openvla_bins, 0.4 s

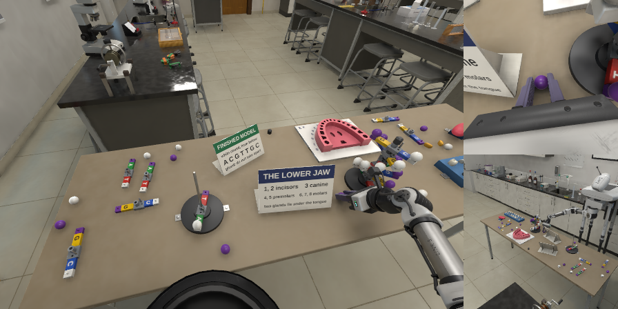R 405 148 739, -26 10 96, 93 -25 27, 27. Base. Head -13 46. Camera 655, 0 -70 -72

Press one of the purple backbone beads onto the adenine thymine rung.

129 116 114 128 127 127 58 128 128 128 128 128
